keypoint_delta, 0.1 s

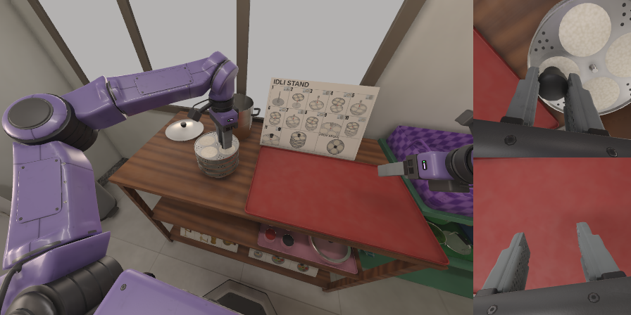R 404 306 255, 5 82 58, 100 0 -9, 54. L -40 336 412, 1 100 0, -50 1 87, 30. Base. Head 17 45. Camera 1285, 0 71 71, 100 0 0

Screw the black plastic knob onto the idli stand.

R500500500 L472492533510500472487501528 B500500500
